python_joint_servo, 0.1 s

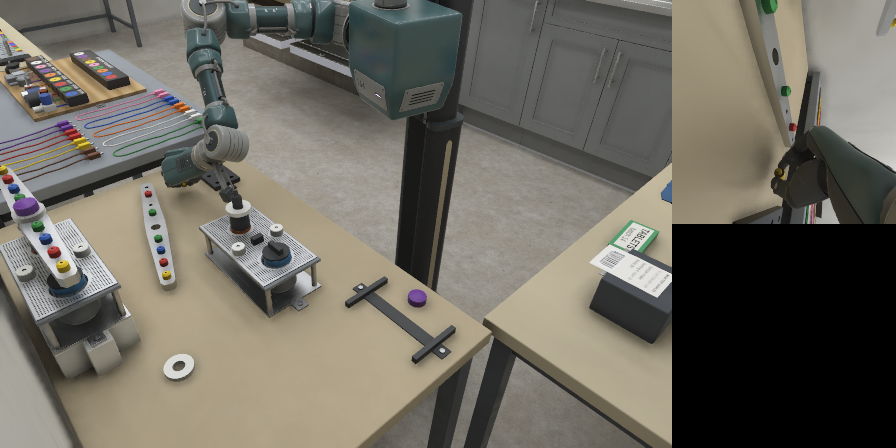R joints 97 16 -125 100 55 -100 83, 531 -122 824, -12 -71 -70, 99 -15 -1, 4, tips 16 33 124, 15 60 126, 6 44 68, -10 41 61, -22 40 55. Torso joints 622. Base. Camera 666 937 1458, -36 -71 -60, -89 46 -1
arm.servo_j([1.689, 0.272, -2.176, 1.750, 0.953, -1.747, 1.448])
arm.gripper.move(0.004)
arm.move_thumb(0.016, 0.033, 0.124)
arm.move_index(0.015, 0.060, 0.126)
arm.move_middle(0.006, 0.044, 0.068)
arm.move_ring(-0.010, 0.041, 0.061)
arm.move_little(-0.022, 0.040, 0.055)
torso.move(0.622)
base.move(0.000, 0.000, 0.000)

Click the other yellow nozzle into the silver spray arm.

arm.servo_j([1.681, 0.266, -2.184, 1.741, 0.949, -1.738, 1.455])
arm.gripper.move(0.000)
arm.move_thumb(0.016, 0.038, 0.123)
arm.move_index(0.017, 0.055, 0.124)
arm.move_ring(-0.010, 0.042, 0.060)
arm.move_little(-0.021, 0.040, 0.055)
torso.move(0.624)
